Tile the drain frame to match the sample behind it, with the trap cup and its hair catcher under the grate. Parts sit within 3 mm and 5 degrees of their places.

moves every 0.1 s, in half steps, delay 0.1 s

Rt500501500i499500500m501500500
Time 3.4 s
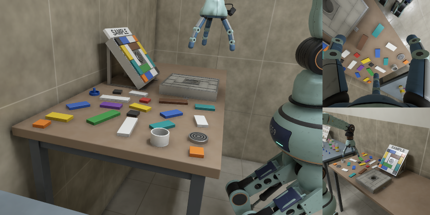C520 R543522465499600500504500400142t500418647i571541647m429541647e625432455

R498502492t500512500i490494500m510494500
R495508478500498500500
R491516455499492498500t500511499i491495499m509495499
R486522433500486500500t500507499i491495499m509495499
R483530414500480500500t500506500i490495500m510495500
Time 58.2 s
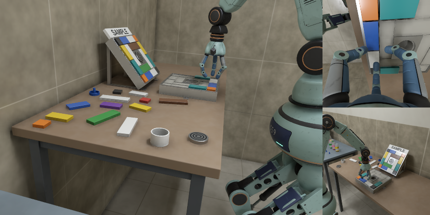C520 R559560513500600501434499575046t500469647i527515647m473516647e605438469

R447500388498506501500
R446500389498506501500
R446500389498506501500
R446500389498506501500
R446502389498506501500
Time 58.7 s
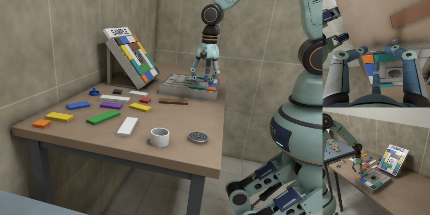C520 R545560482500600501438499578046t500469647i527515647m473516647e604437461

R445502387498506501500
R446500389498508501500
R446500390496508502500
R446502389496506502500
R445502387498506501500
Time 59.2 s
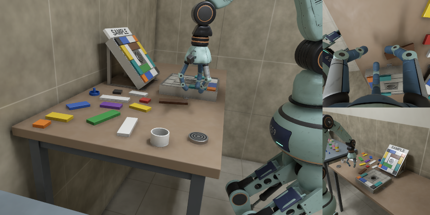C520 R532560454500600501443499582046t500469647i527515647m473516647e598440456

R446502389498506501500
R445502387498506501500
R446500389498506501500
R445502387498506501500
R445502387498506501500
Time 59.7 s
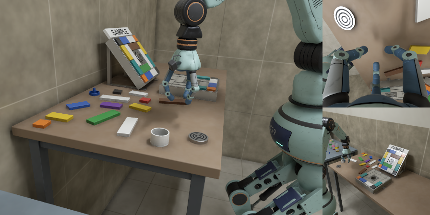C520 R518560424500600501447499585046t500469647i527515647m473516647e587447446

R445504387498504501500
R449508396498504501500
R456512410
R466516434498502501500
R480522461
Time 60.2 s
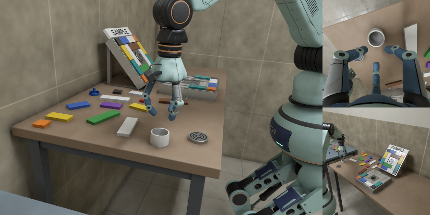C520 R504562395501600501451500587046t500469647i527515647m473516647e573462430

R491518482
R495508496
hold
hold
hold
R501524502t500492500i507504500m494504500
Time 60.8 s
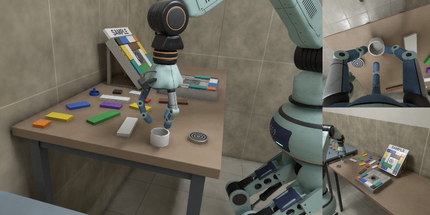C520 R503565392500600500451500587046t500469647i527515647m473516647e572464429

R499546503
R498548501
R500536500m497501500
R501522502
hold
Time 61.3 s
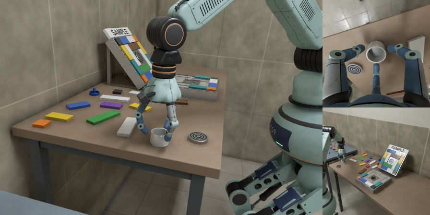C520 R503574392500600500451500587061t500461647i534519647m467519647e569468428

hold
hold
Rt500512500i490494500m510494500
Rt500503499i495498499m505498499
Rt500503500i496498500m504498500
Rt500505500i498499500m505497500
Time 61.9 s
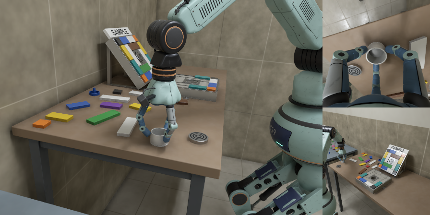C520 R503575393500600500451500587050t500467646i529516647m472516647e569468428

Rt500505500i496497499m504498499
Rt500505499i493496498m506497498
hold
Rm505497498
R500492500
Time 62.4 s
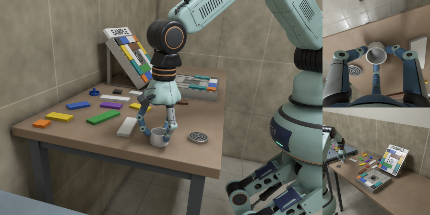C520 R503575393500600500451500587047t500469647i528516646m473516646e569468428

R500476500
R504454507
R507432519
R515426546
R523436580
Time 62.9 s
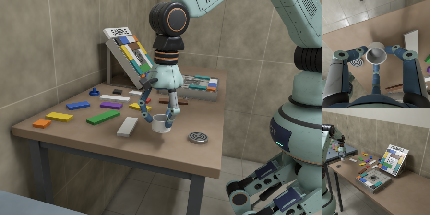C520 R504561398500600500451500587047t500469647i528516646m473515646e574460432

R529456606
R535478617
R536494619
R536498623
R536500623
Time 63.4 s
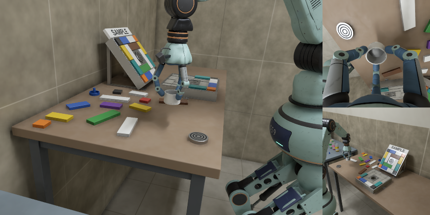C520 R512555426500600499451500587047t500469647i528516646m473515646e584449444

R535500621
R536500623
R538500622
R537500620
R536500623
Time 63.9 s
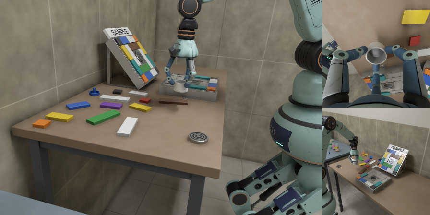C520 R522555459500600499451500587047t500469647i528516646m473515646e592443456

R536500623
R536500623
R534500624
R533502622
R535502621
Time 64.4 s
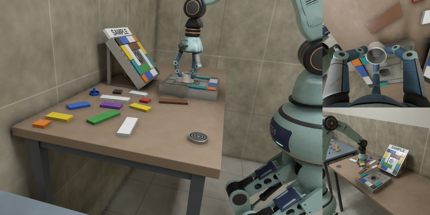C520 R532555493500600499451500587047t500469647i528516646m473515646e596441465

R534502624
R531506614
R528514600
R519518573
R511522544
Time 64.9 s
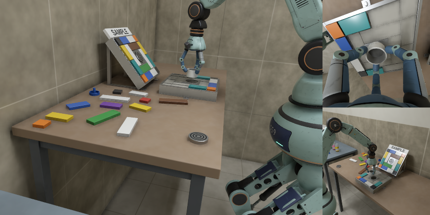C520 R540557523500600500451500587047t500469647i528516646m473515646e595444476

R506520520
R501510506500500500500
hold
hold
hold
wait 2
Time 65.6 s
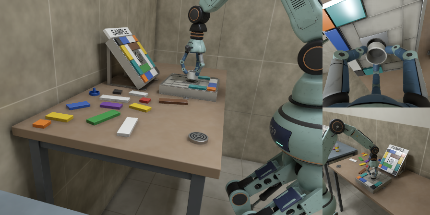C520 R541560527500600500451500587047t500469647i528516646m473515646e593446480

hold
R500512500
R500524500
R499528498
R499526498
R500522500
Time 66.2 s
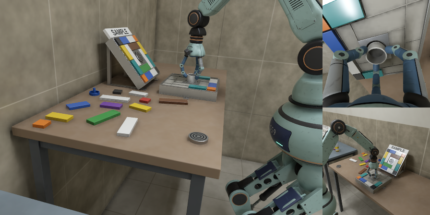C520 R541565527500600500451500587047t500469647i528516646m473515646e591448481

R500516500
R500508500
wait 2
Ri496498499m503498499
Rt500501500i499499500m501499500
Rt500499500i501501500m499501500
Rt500496500i503502500m497502500
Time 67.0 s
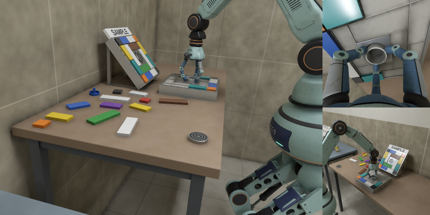C520 R541568527500600500451500587047t500469647i528516646m473515646e590449482

hold
Ri502501500
R500498500
R500488500
R499476498m499501500
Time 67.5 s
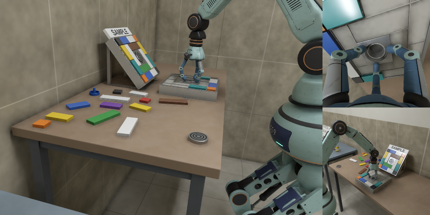C520 R541568527500600500451500587054t500465647i530518647m470517646e590449482

R489464488
R476458474
R461458459
R451462448
R451468448
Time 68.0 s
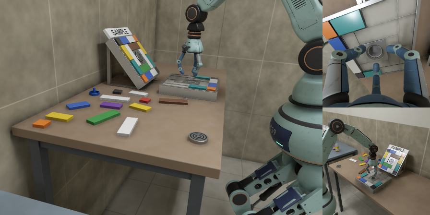C520 R536559521500600500451500587055t500465647i531518647m469518646e592446478

R459474454
R470482468
R481490480
R490496489
hold
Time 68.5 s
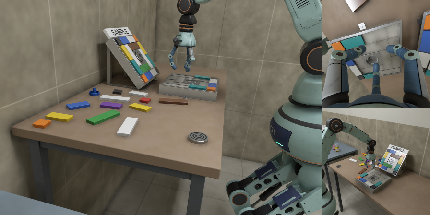C520 R526552510500600500451500587055t500465647i531518647m469518646e591445473

hold
hold
B503502496
B512508483
B525515466
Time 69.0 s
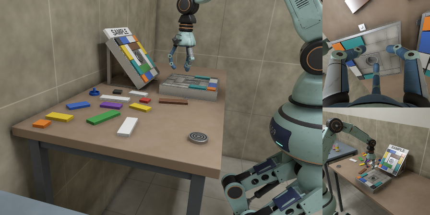C520 R526552511500600499453500588055t500465647i531518647m469518646e589445472

B537522451
B544526442
B547527437
B545526439
B539523447
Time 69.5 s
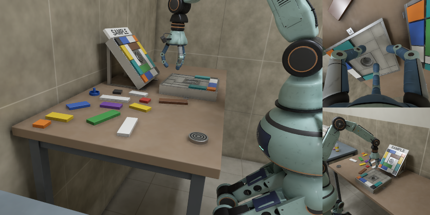C520 R517552518500600500470500595055t500465647i531518647m469518646e575445468

R501500502 B529517461
B516510478
hold
hold
hold
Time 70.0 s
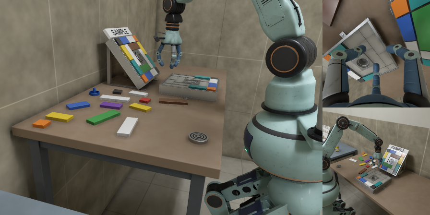C520 R513552522500600500480500598055t500465647i531518647m469518646e563445467

hold
hold
hold
hold
R494502488500502500500m501499500
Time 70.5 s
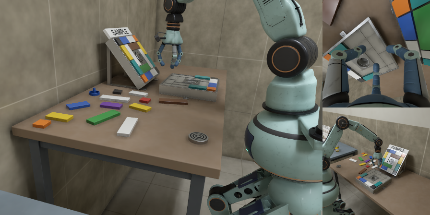C520 R513552522500600500480500598055t500465647i531518647m469518646e564445467

R483502471500506500500
R470504450500512500500
R457506434500520500500
R441508420500528500500
R429510413500534500500
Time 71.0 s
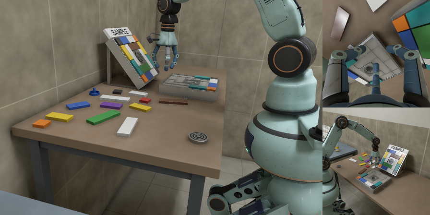C520 R506553510500600500492500600054t500465647i531518647m470517646e562445463

R416510419500540500500
R405510432498544501500
R394512460498544501500
R386514488501542502500
R385518512501540502500
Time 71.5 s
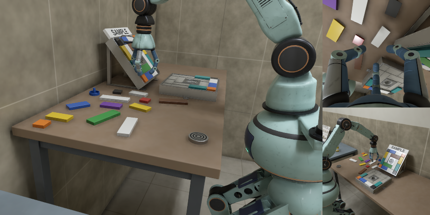C520 R477557493501600500534500594054t500465647i531518647m470517646e547454460

R390526527499538503500
R411540527499532503500
R438552520501522502500
R468548512501512502500
R488536506501506502500
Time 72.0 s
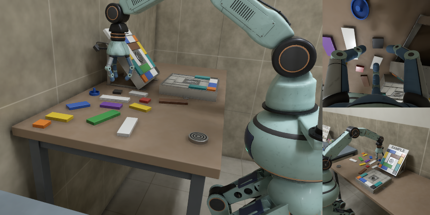C520 R457566497501600500556500583054t500465647i531518647m470517646e532471465

R497518504
R501506502
hold
hold
R502526504500498500500
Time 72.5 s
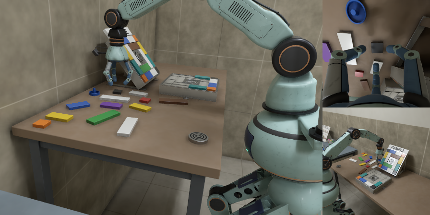C520 R456570498500600500557500582054t500465647i531518647m470517646e530474466

R505550504500496500500
R504552503
R501536502
R502520499
hold
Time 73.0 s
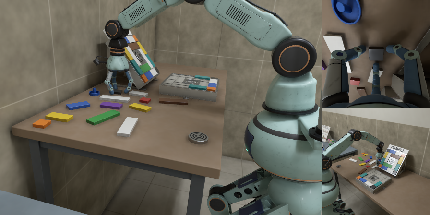C520 R457580498500600500556500583054t500465647i530517646m470517646e528478467

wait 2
Rt500512500i490494500m510495500
hold
Rt500512500i490494500m510494500
R500504500t500501500i501500500m510494500
Rt500505498i493496497m504498498
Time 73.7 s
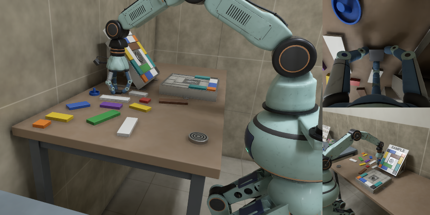C520 R457580498500600500556500583039t500473647i525515647m478513647e528478467

Rt500510495i487492494m509495494
Rt500515493i481488491m513493492
Rt500514494
R502494499t500513495i483488493
R502478499i484488493
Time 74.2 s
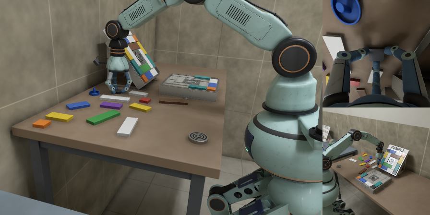C520 R457580498500600500556500583035t500475646i524515646m481512645e528478467

R507454496500502500500t500511496i486489494m509495496
R519432493500504500500t500509497i489490495m507496497
R544424484500506500500
R576432473499508498500i488489495m508496497
R603452463499510498500t500510496
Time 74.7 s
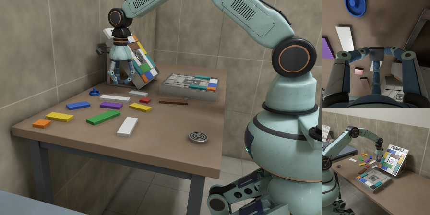C520 R462567497499600500558500582035t500474646i524515646m481511645e535468465

R616476459499510498500t500512496i486489494m509495497
R620492466499512498500t500513495i484488492m511494495
R622498480499512498500t500514495i483487492
R614500512499510498500
R597500554499510498500m511494495
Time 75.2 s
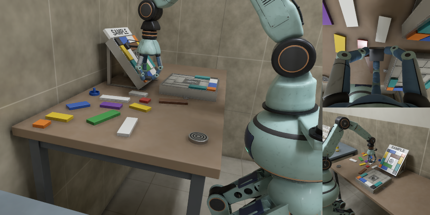C520 R495560489499600500566500575035t500474646i524514646m481511645e559445456

R570504581499510498500t500511496i486488494m509496497
R544510586499508498500t500513495i485487493m510495496
R526514572i484486492m511494495
R514520545t500512495i485487493m509495496
R506518521502502499500t500511496i487488494m507496497
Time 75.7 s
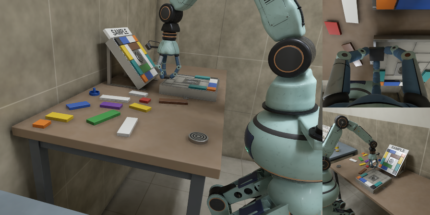C520 R509562507500600499571501570035t500474646i525514646m481512645e561445463

R502510508t500510497i488489495m505497498
hold
hold
hold
hold
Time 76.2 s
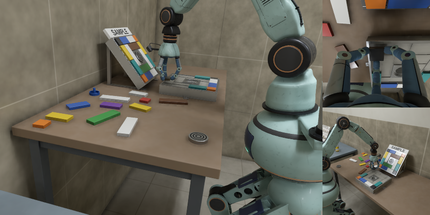C520 R510564509500600500572500570036t500474647i525514647m481512645e560446465

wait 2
R502508499
R503518496
R501520497500498500500t501511496i487489494m504497499
R500518500
R500510500
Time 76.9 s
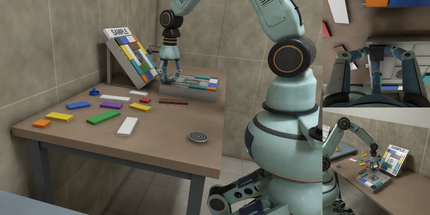C520 R510568509500600500571500570036t500474647i525514647m481512646e559448466

hold
R500500500
hold
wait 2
R503500501500502500500
hold
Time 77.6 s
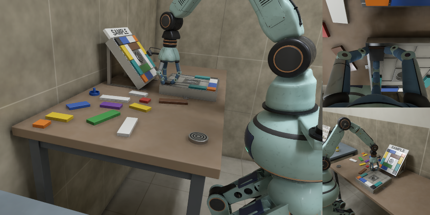C520 R511569509500600500571500570036t500474647i525514647m480512646e558448466

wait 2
Rt500506498i493494497m502499499
Rt500499500i499500500m501500500
Rt500498500i502501500m498501500
Rt500496500i504502500m496502500
hold
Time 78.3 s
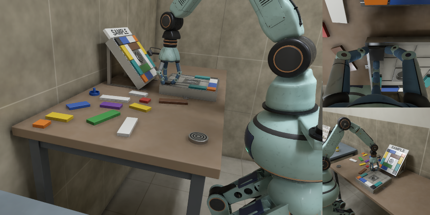C520 R511569509500600500572500570040t500471647i527516647m479513646e559448466

Rt500497500
Ri499499500m498501500
hold
R500492500m498501500
R497478499m498501500
R484466490500496500500
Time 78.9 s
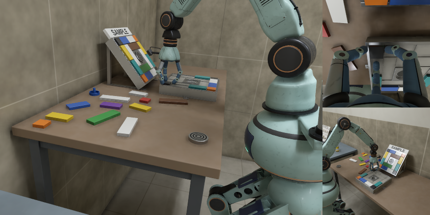C520 R511566509500600500572500570045t500469647i527516647m475515646e560447465

R461464473500490500500
R434472455500482500500
R414484441500474500500
R405494432500468500500
R402498431498466501500
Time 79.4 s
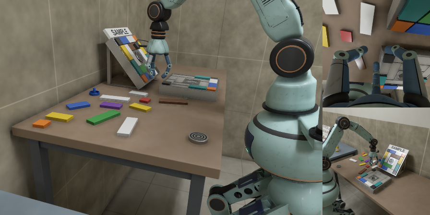C520 R495560498500600500560500580046t500469647i527516647m474515646e557447461

R403500433498464501500
R402502431498462501500
R402502431498462501500
R402500431498460501500
R402500431499462503500
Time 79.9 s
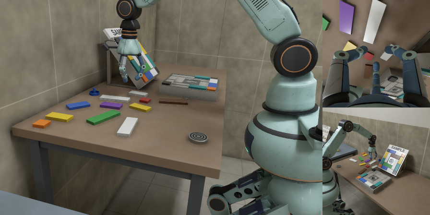C520 R468560479501600500528500596046t500469647i527516647m474515646e543456456

R402500431499462503500
R402504431499464503500
R400510432500466500500
R410520438500472500500
R427532450499478503500
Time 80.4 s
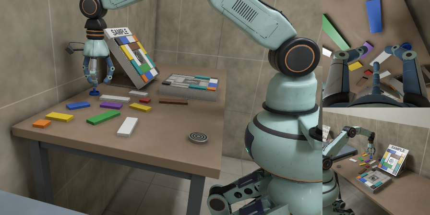C520 R442561460501600500494500600046t500469647i527516647m474515646e526474449

R451536466499486503500
R477536485499492503500
R491526496
R497512499
R500502500
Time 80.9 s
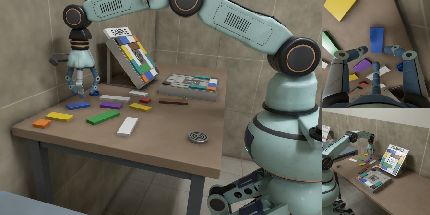C520 R433569453500600500485500599046t500469647i527516647m474515646e518489446

hold
hold
hold
R501526502500502500500t500496500i503502500m496502500
R502550504
